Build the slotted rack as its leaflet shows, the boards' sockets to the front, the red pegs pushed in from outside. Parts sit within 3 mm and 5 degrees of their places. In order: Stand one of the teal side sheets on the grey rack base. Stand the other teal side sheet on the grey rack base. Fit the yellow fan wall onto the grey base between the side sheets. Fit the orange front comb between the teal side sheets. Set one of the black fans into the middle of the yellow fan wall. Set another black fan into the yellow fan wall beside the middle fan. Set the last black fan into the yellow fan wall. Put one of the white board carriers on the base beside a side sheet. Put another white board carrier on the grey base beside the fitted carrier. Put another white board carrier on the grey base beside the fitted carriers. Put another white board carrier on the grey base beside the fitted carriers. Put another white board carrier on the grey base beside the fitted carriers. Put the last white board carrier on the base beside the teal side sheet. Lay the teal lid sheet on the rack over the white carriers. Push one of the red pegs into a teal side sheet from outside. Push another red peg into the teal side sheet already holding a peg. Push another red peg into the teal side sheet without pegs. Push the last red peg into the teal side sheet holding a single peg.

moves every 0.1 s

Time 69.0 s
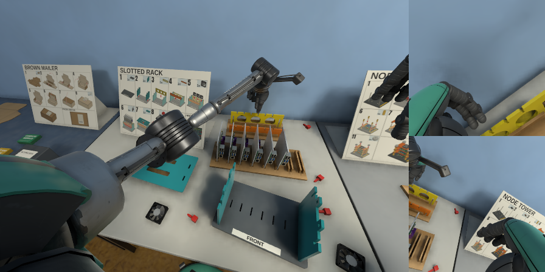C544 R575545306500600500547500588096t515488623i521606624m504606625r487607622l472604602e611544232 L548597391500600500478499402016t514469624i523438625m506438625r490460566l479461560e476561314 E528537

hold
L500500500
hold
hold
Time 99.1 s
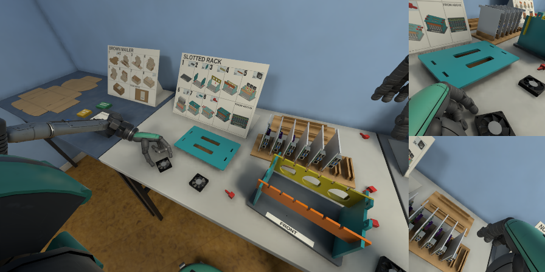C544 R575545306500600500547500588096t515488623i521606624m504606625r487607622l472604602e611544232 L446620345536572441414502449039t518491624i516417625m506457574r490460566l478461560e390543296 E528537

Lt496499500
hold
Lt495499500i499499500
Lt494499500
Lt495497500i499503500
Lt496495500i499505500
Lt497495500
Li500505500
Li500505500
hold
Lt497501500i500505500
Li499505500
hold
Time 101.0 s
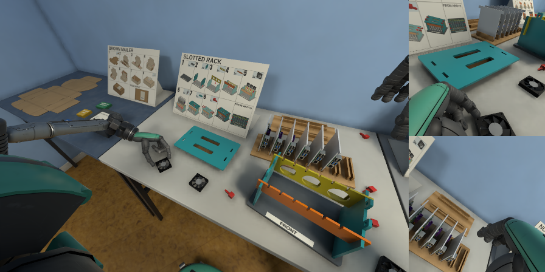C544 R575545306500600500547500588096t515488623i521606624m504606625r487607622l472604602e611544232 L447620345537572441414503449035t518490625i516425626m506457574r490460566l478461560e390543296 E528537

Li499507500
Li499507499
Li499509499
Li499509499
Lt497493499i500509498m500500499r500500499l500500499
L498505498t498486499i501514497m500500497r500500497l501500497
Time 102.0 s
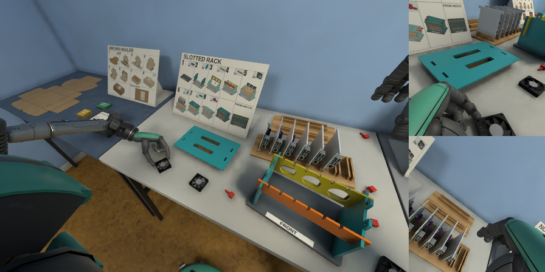C544 R575545306500600500547500588096t515488623i521606624m504606625r487607622l472604602e611544232 L447620345537572441414503449031t518489625i516430626m506456570r490460562l479460556e390543296 E528537

Lm500500497r500500497l500500498
hold
L499503498t497481497m500500497r500500497l500499498
L498494497
L498482497m500500497r500499498l500499498
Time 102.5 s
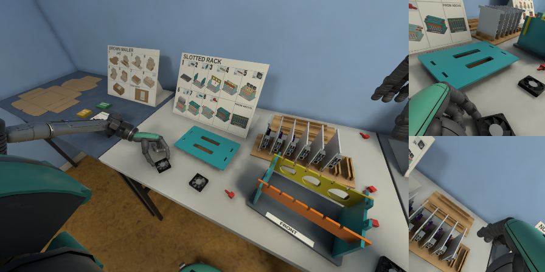C544 R575545306500600500547500588096t515488623i521606624m504606625r487607622l472604602e611544232 L446619345536572441414502449031t516489624i516430626m506456566r491460558l479459553e389543295 E528537

L499459498t500481498l500499498
L500441499
L500430500t503481498m500499499r499499499
L500428500
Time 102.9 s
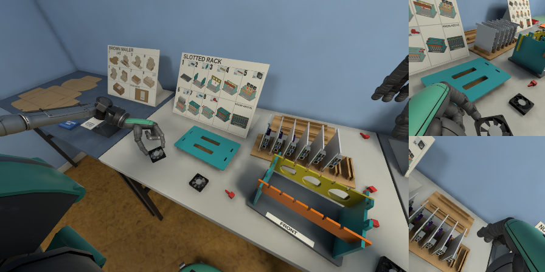C544 R575545306500600500547500588096t515488623i521606624m504606625r487607622l472604602e611544232 L446598344536572441414502449031t515489624i516430626m506456564r490459557l478458551e384537288 E528537

L500427501499501500500
L500427501m500499499r500498499
L501427500e497498496
L504429499501501499500
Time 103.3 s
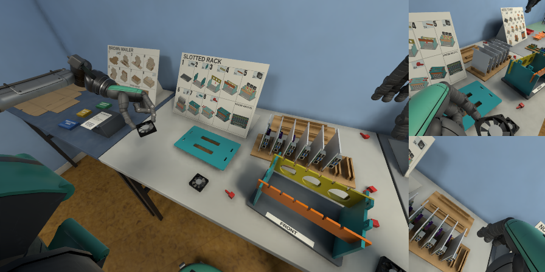C544 R575545306500600500547500588096t515488623i521606624m504606625r487607622l472604602e611544232 L446568344536572441414502449032t517489624i516430626m506455563r490457556l478458551e382534283 E528537

L515432495505504499500
L529438490510507499500
L547454484517511500500
L560469480522515499500
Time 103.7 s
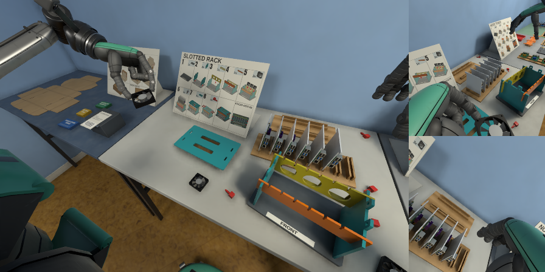C544 R575544306500600500547500588096t515488623i521606624m504606625r487607622l472604602e611544232 L457544341531580449410508458032t517489624i516430626m506455562r490457556l478458551e383533287 E528537

L568480477524517499500t502480498
L569486476525517498500
Re500500499 L570492476526517498500e520494526
L569497475526517498500
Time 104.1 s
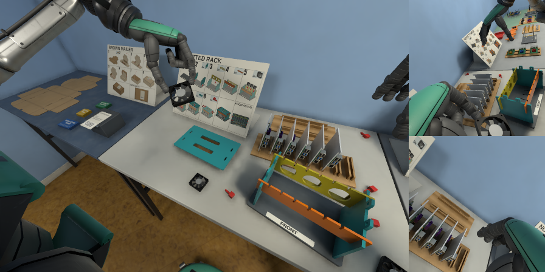C544 R575545306500600500547500588096t515488623i521606624m504606625r487607622l472604602e611544232 L484538333522594474403519486032t517489625i516430626m506455562r490457556l478458551e391532297 E528537

L569504475526516498500
L569513475526516498500
L567521477526516498500
L564527477525516498500e538499527
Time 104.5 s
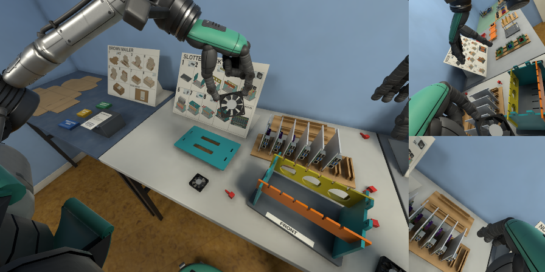C544 R575545306500600500547500588096t515488623i521606624m504606625r487607622l472604602e611544232 L512542324520598505403519516032t518489625i516430626m506455562r490457556l478458551e404530310 E528537

L561534478523516498500e539498524
L558539479522515498500
L556543480522514498500
L556545480522514498500
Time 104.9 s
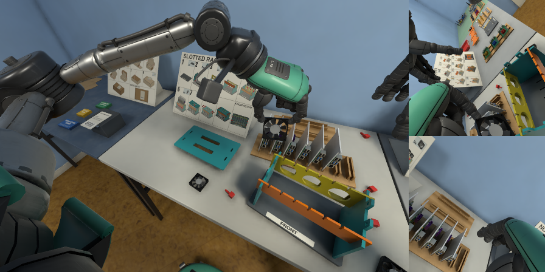C544 R575545306500600500547500588096t515488623i521606624m504606625r487607622l472604602e611544232 L537556317525592530410511542032t518489625i516430626m506455562r490457556l478458551e422530320 E528537

L554545480521514498500
L551543482520513498500e550509510
L544537485518511498500
L535531487515509499500
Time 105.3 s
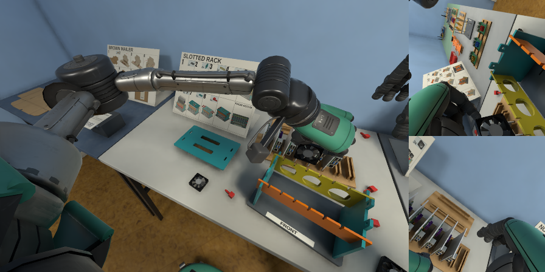C544 R575545306500600500547500588096t515488623i521606624m504606625r487607622l472604602e611544232 L558572310534580549419498559032t518489625i516430626m506455562r490457556l478458551e442534324 E528537

L525523491510507499500
L516516495507505499500
L508509498
hold
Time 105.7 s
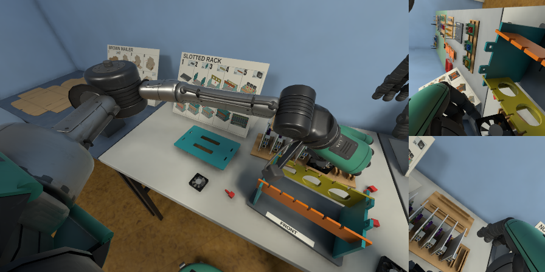C544 R575545306500600500547500588096t515488623i521606624m504606625r487607622l472604602e611544232 L566578308538574555423492564032t518489625i516430626m506455562r490457556l478458551e451536324 E528537

hold
hold
hold
L501507498501500501500
L503515495501500502500
